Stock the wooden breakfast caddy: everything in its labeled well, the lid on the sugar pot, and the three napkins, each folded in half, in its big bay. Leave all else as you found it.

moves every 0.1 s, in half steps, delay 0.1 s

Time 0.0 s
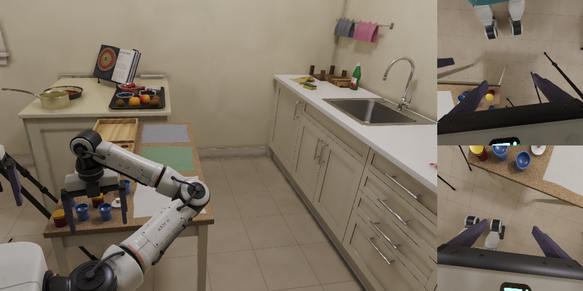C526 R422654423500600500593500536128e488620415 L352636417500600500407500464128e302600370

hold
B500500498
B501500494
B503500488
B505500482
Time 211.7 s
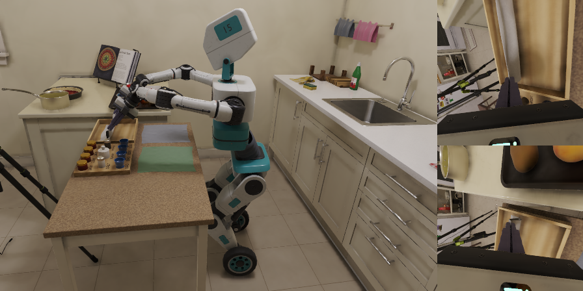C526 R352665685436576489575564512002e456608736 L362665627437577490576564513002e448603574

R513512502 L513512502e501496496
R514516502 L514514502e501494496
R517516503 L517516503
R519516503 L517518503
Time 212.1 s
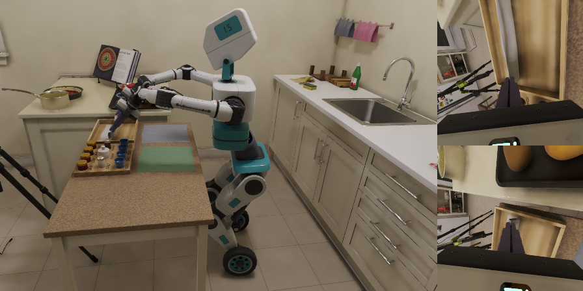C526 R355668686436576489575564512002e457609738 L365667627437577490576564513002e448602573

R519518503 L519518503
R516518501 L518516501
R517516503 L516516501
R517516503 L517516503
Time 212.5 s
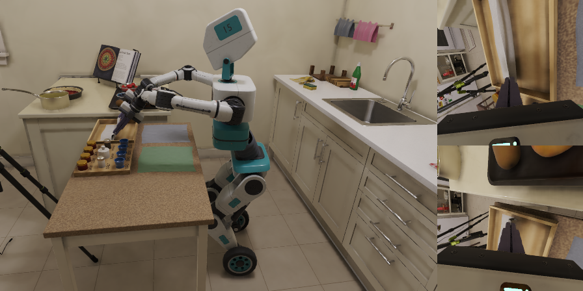C526 R359671686436576489575564512002e459610741 L369671628437577490576564513002e448603571

R515516504 L515516504
R515514504 L514516502
R514514502 L514514502
R514516502 L515514504
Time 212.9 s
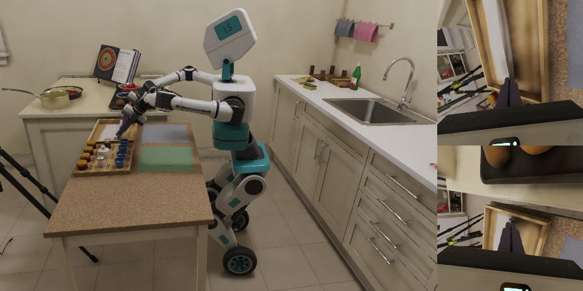C526 R362675687436576489575565512002e460611744 L372675628437577490576564513002e448604571

R515516504 L515514504
R515514504 L515516504
R514514502 L514514502
R513512502 L513514502
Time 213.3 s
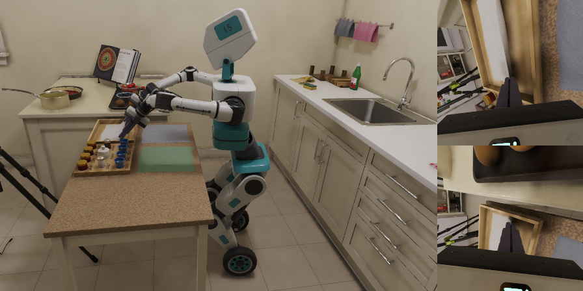C526 R366678688436576489575564512002e462613746 L375678629437577490576564513002e448605570

R511510502 L510512500
R506508501 L508508501
R504506501 L504504501
hold
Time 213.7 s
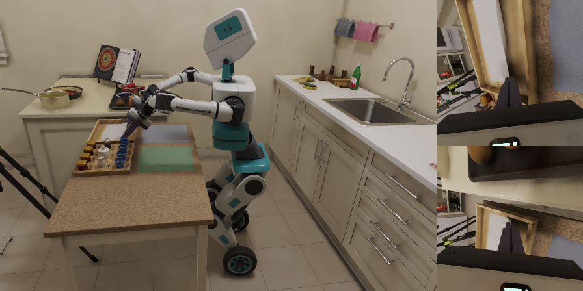C526 R367680688436576489575564512002e463613747 L377680629437577490576564513002e448606570

hold
hold
R500500500500500500514 L500500500500500502514
hold
hold
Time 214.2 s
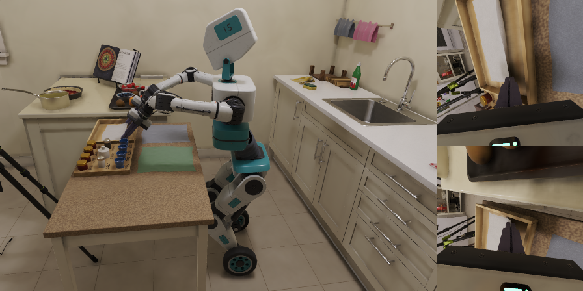C526 R368680688437577489576564512002e463614747 L377680629436576490575564513002e448606570

hold
hold
hold
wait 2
R502498500 L502496500
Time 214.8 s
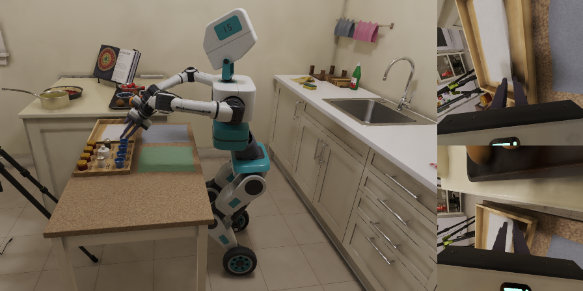C526 R368680688436576489575564512016e463614747 L377680629436576490575565513016e448606570

R504494501 L504494501
R508488501 L508490501
R510486500 L511486502
R513482502 L514482502
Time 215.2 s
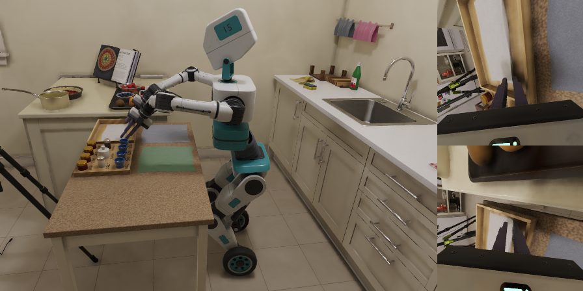C526 R369679688436576489575564512016e464613748 L379679629436576490575565513016e448605570

R515478504 L516478501
R517474503500500498500 L516474501500500498500
R518472501501500496500 L517474503499500496500
R519470503501500494500 L519470505501500494500
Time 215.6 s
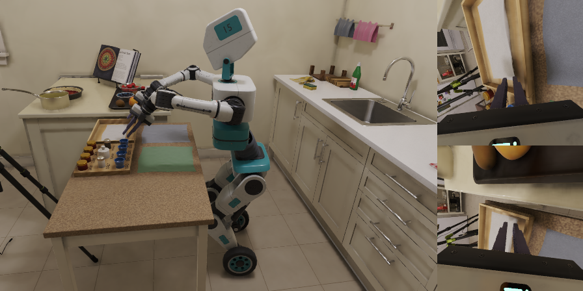C526 R373674689437577489576564512016e466611750 L382673630437577490576564513016e449602568

R521468504501500492504e507474503 L521466504501500492504
R527466505502500489500 L529466505502500487500
R538466506503500483513 L538466506503500483513
R550468510504500477500 L548468510504500477500
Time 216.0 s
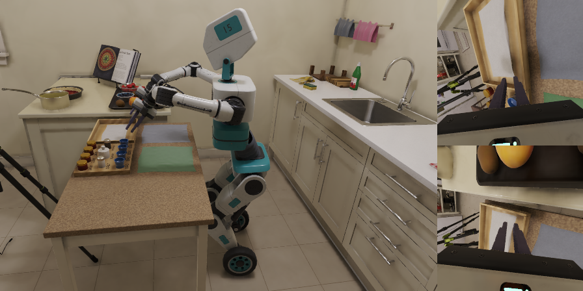C526 R378666690443581490580558513028e468606751 L388666631443582491581558513029e450598567

R559472512505500471511 L557472512503500471511
R565474513506500466500 L564474515505500469500
R569476512506500464508 L570478516506500466508
R569480512506500466500 L569482512504500467500
